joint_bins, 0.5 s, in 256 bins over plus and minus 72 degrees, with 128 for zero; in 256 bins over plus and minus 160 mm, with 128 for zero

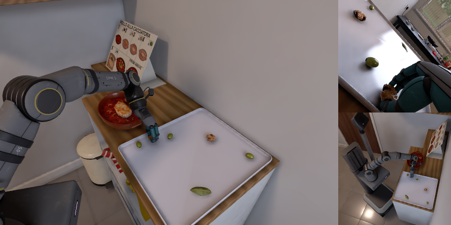R joints -57 51 -7 65 -30 88 128, 427 305 21, 3 -9 -100, 36 -93 9, 26, tips 12 19 105, 18 59 106, 4 57 106. Torso joints 505. Base. Camera 395 -193 524, 15 77 -62, 98 -20 -1

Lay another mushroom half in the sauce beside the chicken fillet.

124 112 129 142 118 119 113 73 128 128 128 128 128 128 128 128 128 128 128 128 128
